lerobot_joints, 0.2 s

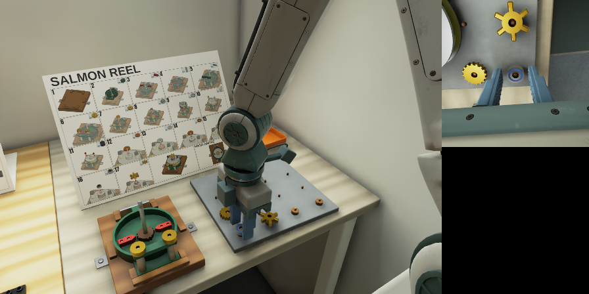R joints 18 31 22 135 -33 20 -56, 409 13 815, -1 0 -100, -100 2 1, 35. Torso joints 498. Base. Camera 53 256 1268, 74 -41 -53, -49 -87 -1
{"j1.pos": 17.6, "j2.pos": 30.6, "j3.pos": 22.2, "j4.pos": 134.8, "j5.pos": -33.4, "j6.pos": 20.1, "j7.pos": -55.5, "grip.pos": 32, "t1.pos": 497.6, "forward.pos": 0.0, "left.pos": 0.0, "turn_left.pos": 0.0}

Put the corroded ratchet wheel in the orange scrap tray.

{"j1.pos": 19.0, "j2.pos": 29.4, "j3.pos": 23.8, "j4.pos": 134.8, "j5.pos": -32.3, "j6.pos": 21.4, "j7.pos": -56.6, "grip.pos": 32, "t1.pos": 497.7, "forward.pos": 0.0, "left.pos": 0.0, "turn_left.pos": 0.0}
